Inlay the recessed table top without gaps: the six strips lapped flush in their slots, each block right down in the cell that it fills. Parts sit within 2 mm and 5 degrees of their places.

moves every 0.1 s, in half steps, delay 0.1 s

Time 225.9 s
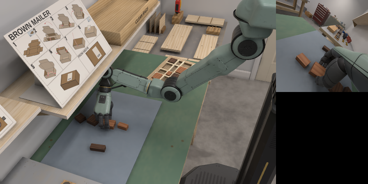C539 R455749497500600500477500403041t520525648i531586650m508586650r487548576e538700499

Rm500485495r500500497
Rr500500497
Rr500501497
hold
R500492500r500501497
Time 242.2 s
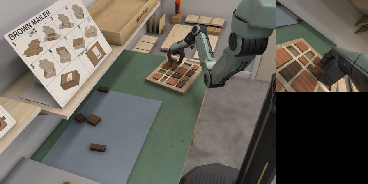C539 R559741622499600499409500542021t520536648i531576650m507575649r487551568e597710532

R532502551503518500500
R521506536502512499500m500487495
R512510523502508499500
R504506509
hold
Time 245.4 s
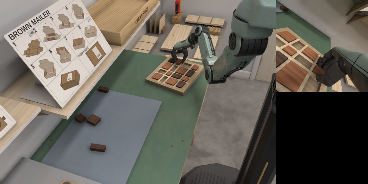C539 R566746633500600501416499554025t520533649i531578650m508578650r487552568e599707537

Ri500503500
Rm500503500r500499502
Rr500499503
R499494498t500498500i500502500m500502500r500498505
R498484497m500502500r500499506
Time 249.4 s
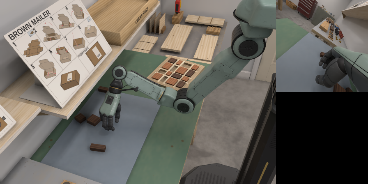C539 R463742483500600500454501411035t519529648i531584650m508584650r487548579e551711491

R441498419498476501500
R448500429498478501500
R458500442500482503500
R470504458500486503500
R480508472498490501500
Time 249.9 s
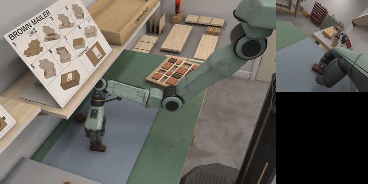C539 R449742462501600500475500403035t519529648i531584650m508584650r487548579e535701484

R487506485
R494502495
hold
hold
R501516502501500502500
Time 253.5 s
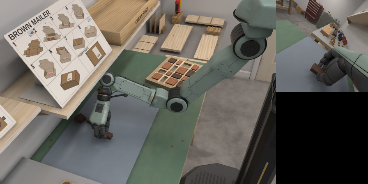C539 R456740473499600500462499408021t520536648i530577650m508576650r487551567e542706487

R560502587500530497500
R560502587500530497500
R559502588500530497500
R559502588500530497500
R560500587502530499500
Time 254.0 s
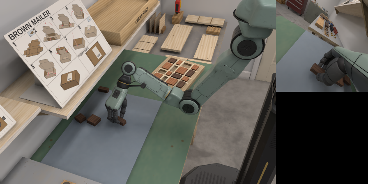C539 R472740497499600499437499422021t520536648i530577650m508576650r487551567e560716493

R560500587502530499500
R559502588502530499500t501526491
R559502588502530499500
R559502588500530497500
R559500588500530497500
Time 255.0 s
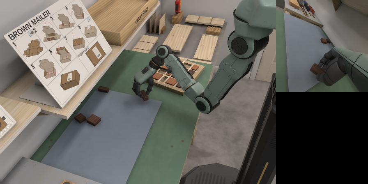C539 R506740545499600500405499469021t519536648i530577650m508576650r487551567e582722500

R560502590502530499500
R560500590500530497500
R559500588500530497500
R559502588502530499500
R560500590502530499500
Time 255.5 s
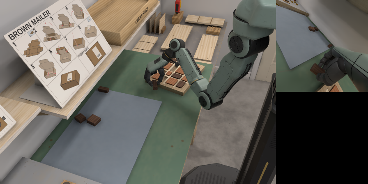C539 R522740569500600499400500497021t519536648i530577650m508576650r487551567e587721506

R559500588502530499500
R559500588502530499500
R559500588502532499500
R559500588502532499500
R559498588502530499500
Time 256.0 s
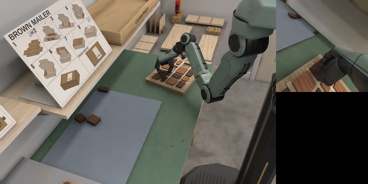C539 R539740593499600499404500526021t519536648i530577650m508576650r487551567e591719514

R557500585502528499500
R552500579503526500500
R542502566503522500500
R535502551502518499500
R524506537502514499500
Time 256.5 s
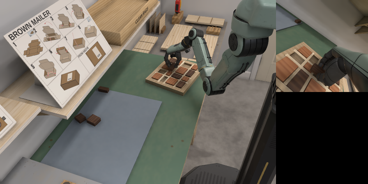C539 R553741613499600499413499549021t519536648i530577650m508576650r487551567e595715524

R515510524502508499500
hold
R501502502t500525491m500485494
hold
hold
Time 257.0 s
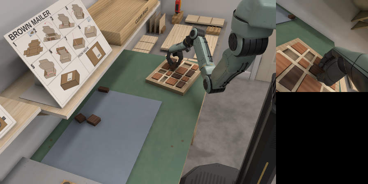C539 R556742618500600500415500553021t519536648i530576650m508576650r487551567e596714526

R500508500502502499500
R497516500
R498516497
hold
R499502498t502526492
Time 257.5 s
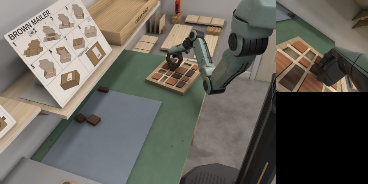C539 R556745618500600500416500554021t518536648i531576649m509576650r487551567e596714525

R498502501
R498502504
R501502504
R503502500
hold
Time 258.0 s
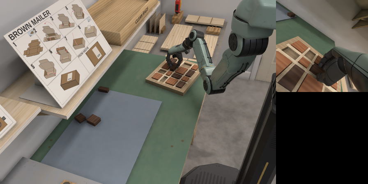C539 R556745618500600500416500554021t519535648i530576649m509575650r487551567e596714525

R502502499
R500504497
hold
R500506500
hold
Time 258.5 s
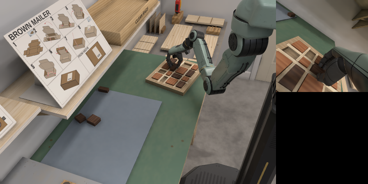C539 R556745618500600501416500554021t519535648i530576649m509576650r487551567e596715524

hold
hold
Rt501520494i499492498m499489496
Rt500507498i500497499m500496498
Rt500499500i500500499m500501500
Ri500501500
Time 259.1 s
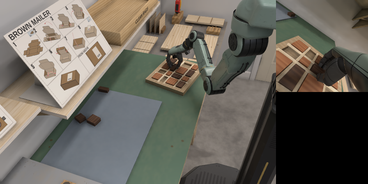C539 R556746618500600500416500554023t519535648i531577650m509576650r487551567e596715524

Rt500499500
Rm500501500
Rt500496500i500502500m500502500
Rt500494500i499504499m500504499
Rt500493500
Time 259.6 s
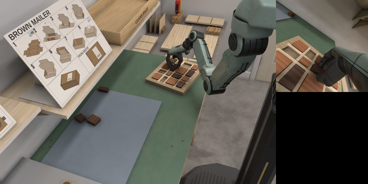C539 R556746618500600501416500554026t519534648i531579650m509579650r487551567e596715524

Ri500501500
R500498500t500492501i501502501m500503501r500499503
R499488498t500488501i501507501m500506500r500499506
R494480492498498501500t500483501i500512501m499508500r500499507
R480478480500492500500i500512500m499510500r500499507
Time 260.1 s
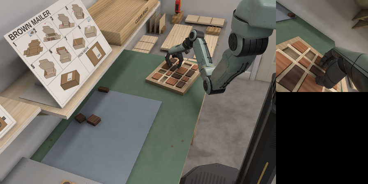C539 R555744618500600500416500554043t519523649i531586650m509586650r487550572e596714525

R467482467500486500500t500494500i500508500m500509500r500499506
R450492455500482500500t500499500r500499504
R440498445500480500500t500501500m500502500
R432500436500476500500
R427500430497472500500r500500501
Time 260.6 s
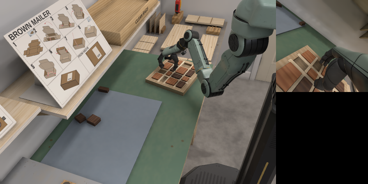C539 R543741606500600501408500540061t519516649i531596650m508596650r487549579e592716521

R424500429498470501500
R424500429498472501500
R424500426500472500500
R423500427500472500500
R423500427498472501500
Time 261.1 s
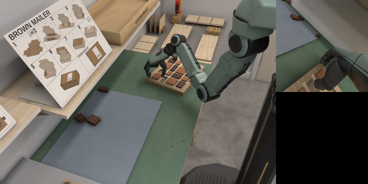C539 R522741586501600501401500513061t519516649i531596650m508596650r487549580e586718515

R423498427498470501500
R423498427498470501500
R423500427498472501500
R423500427498472501500
R423500427498472501500
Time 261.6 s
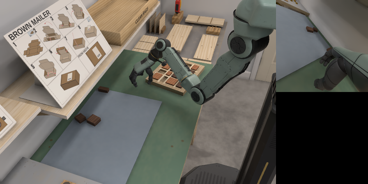C539 R500741566501600501401501486061t519516649i531596650m508596650r487549580e578717512

R423500427500472503500
R423500427500472503500
R424498426498472501500
R426498428498472501500
R424500429498472501500
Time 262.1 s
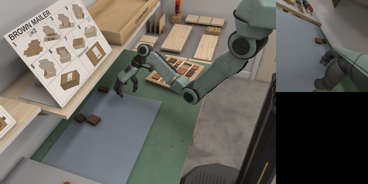C539 R479741546500600500409501459061t519516649i531596650m508596650r487549580e566714510

R423500427500472503500
R423500427500472503500
R423498427500472500500
R423498427500472500500
R424498429500472503500
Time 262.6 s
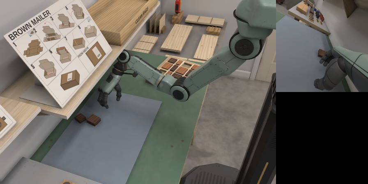C539 R457741526501600501423501436061t519516649i531596650m508596650r487549580e551707508

R426500432500474503500
R433500438500476503500
R443500448500478503500
R455502458498484501500
R469506471498490501500
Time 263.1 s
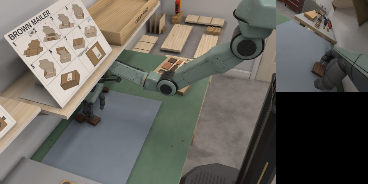C539 R439742509500600500440501420061t519516649i531596650m508596650r487549580e534695505

R481508484500494503500
R490506493
hold
R502500499500500500500
hold
R501502502
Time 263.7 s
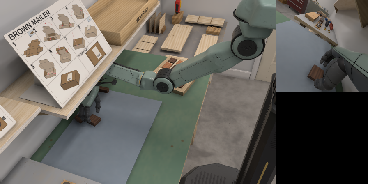C539 R435743505500600500444500417061t519516649i531596650m508596650r487549580e529690504

R500516503500498500500
R498528501
R498528501
R500522500
hold
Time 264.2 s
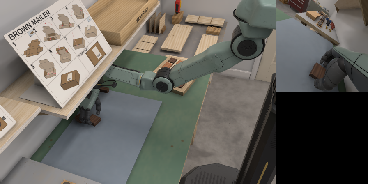C539 R435748505500600500444500417061t519516649i531596650m508596650r487549580e529690504

R500502500
Rt500502500i500498500m500498500
Rt500505500i500495500m500495500
Ri500495500m500495500
Rt500504500i500495500m500495500
Rt500504500i500494500m500495500
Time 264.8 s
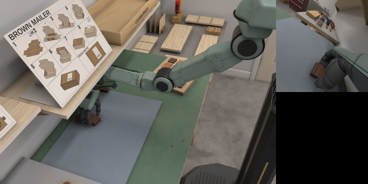C539 R435749505500600500444500417053t519520649i531592650m508592650r487549580e529690504

Rt500499500i500494500m500495500
Rt500505499i500498499m500498499
Rt501517497i499494498m500495498r500500497
Rt502528495i499490498m500491497r500500496
Rt503528494i498487498m499488497
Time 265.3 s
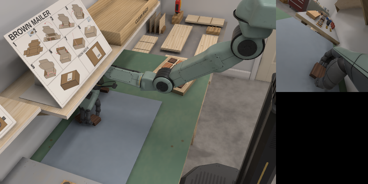C539 R435749505500600500444500417048t519521648i531588650m508589649r487549579e529690504

Rt503528493i498485497m499486496r500500497
Rr500500497
Rr500500497
Rr500501497
Rr500501497
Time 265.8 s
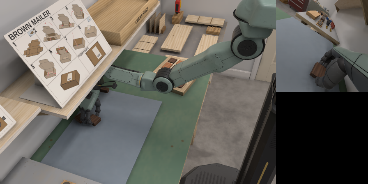C539 R435749505500600500444500417046t519523648i530589650m508589650r487549573e529690504

R500498500
R500488500r500501497
R501474502
R506462505500504500500
R515460511500508500500t502528494r500501499
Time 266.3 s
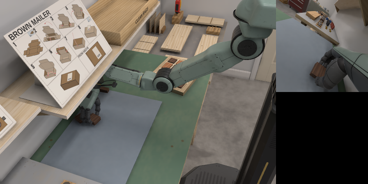C539 R435747505500600500444500417046t519523648i530589650m508589650r487551569e529690504

R529472523500518500500
R541486537499526498500
R553496546499532498500
R557500548500536500500
R558502549500538500500
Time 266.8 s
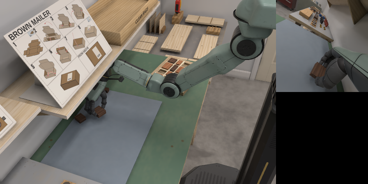C539 R444740513500600500429500429046t519523649i530588650m508588650r487552568e539700504

R559500551499538498500
R559500551499536498500
R559502551500536497500
R558502549502536499500
R558502549502538499500
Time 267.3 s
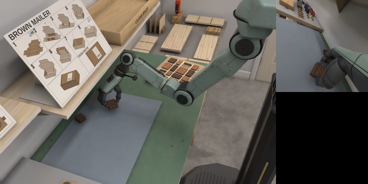C539 R461740527500600499409499459046t519523649i530588650m508588650r487552568e556712503

R558500549499538498500
R558500549499536498500
R559502551502536499500
R558502549502536499500
R558500549502536499500
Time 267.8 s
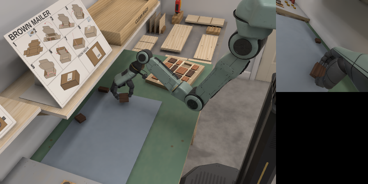C539 R477740541499600499400499494046t519523649i530588650m508588650r487552568e570718501

R558500549500538497500
R558500549500538497500
R558500549502536499500
R559500551500536500500
R559500551500536500500
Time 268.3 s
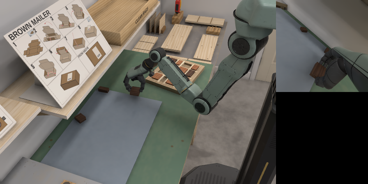C539 R493740554499600500404499529046t519523649i530588650m508588650r487552568e580722498

R558500549502538499500
R558502549500538497500
R558500549500536497500
R558500549502536499500t501528493i499485497
R558500549502538499500
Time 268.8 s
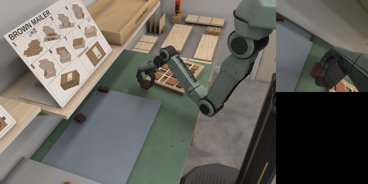C539 R510740568499600499421500561046t519523649i530588650m508588650r487552568e586724496

R558500549502538499500
R557500552502536499500
R557500552500536497500
R556500551499538498500
R558500549502538499500
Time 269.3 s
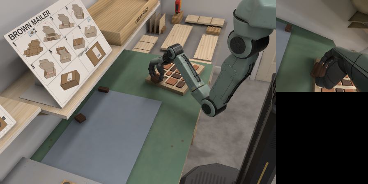C539 R526740582499600500447500585046t518523649i531588650m508588650r487552568e589724497

R558498549502536499500
R558498549502536499500
R558500549500538497500
R556502551500538497500
R556500551502538499500
